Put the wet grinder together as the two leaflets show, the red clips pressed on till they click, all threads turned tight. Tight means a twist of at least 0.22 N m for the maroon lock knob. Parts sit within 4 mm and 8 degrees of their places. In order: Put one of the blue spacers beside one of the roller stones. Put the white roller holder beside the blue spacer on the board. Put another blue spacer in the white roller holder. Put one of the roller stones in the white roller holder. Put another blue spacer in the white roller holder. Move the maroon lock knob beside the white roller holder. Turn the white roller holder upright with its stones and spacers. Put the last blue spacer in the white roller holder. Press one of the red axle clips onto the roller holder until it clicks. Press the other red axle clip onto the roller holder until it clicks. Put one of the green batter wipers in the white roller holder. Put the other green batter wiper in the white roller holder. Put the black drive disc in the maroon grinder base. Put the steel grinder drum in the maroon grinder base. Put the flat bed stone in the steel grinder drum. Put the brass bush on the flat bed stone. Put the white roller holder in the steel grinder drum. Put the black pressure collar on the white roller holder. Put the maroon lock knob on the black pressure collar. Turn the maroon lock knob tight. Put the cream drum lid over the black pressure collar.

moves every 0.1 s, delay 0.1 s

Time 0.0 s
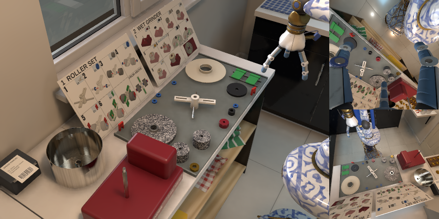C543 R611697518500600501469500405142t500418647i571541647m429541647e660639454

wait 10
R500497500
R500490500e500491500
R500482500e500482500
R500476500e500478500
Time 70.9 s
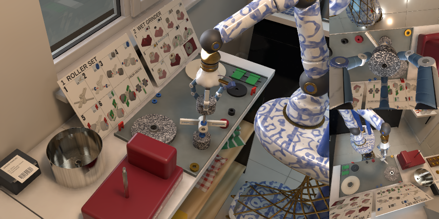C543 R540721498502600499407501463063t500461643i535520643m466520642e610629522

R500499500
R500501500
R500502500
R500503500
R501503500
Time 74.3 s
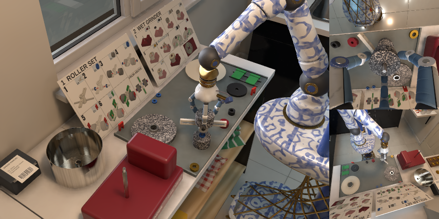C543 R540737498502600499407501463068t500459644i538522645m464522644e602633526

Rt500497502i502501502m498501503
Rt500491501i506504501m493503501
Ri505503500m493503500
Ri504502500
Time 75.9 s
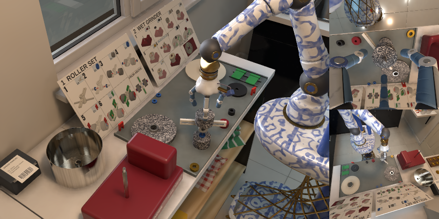C543 R540726498502600499407501463085t500449647i544525647m456525646e608630524

R499490500
hold
R500500500
hold
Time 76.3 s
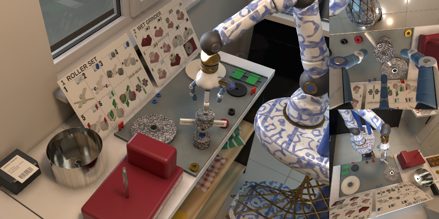C543 R540723497502600499407501463085t500449647i544525647m456525646e609629523

hold
hold
hold
R500501500
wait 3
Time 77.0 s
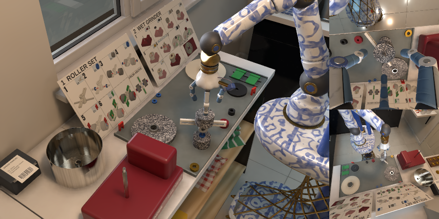C543 R540723497502600499407501463085t500449647i544525647m456525646e609629523

R496499506500503500500t500506500i495497500m505497500
R491498514500506500500t500511495i490494495m510494495
R485498525500510500500t500512493i490494493m510494493
R480497534501514501500t500511489i490494488m510494489
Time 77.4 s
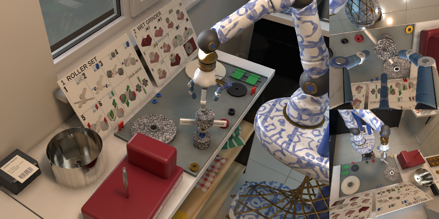C543 R537723501502600498405501468069t500458644i537521644m463521644e608630524

R476498541501517501500t500512490i490494490m510494490
R474500544501518500500t500510493i490495493m510494493
R473503545501518500500i497498497m503498497
R473505545501518501500i497498499m503499499
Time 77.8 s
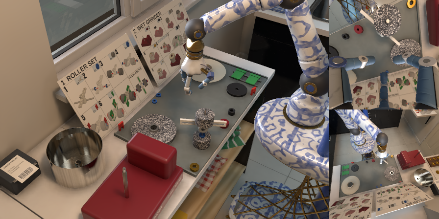C543 R525722521501600499400501497040t500472633i524514633m475514633e601635532

R473508544501518501500t500502500i497498500m503499500
R473511544501519500500t500494503i495498498m505497498e478521519
R474516543501518500500t500503500i487493494m513492494e478524519
R475520542501517501500t500504498i498499499m502499499
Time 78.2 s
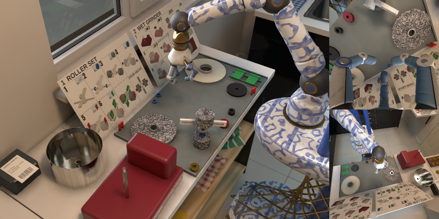C543 R514727540501600499403502524033t500471634i519511631m481511631e592644539

R477525539501516501500t500511495i495497497m505497497
R478531536501515501500t500501499i506503503m494503503
R480536533501514501500t500498501
R482538530501513501500m495503503
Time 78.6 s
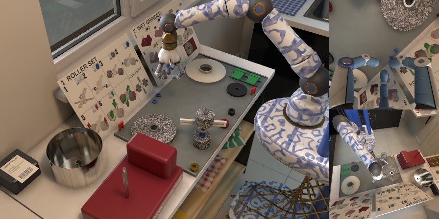C543 R506737554501600499410501543027t500478631i518510630m482510631e584653544

R482540529501512501500
R483541527501511501500
R486539522501509501500
R490534516501507501500
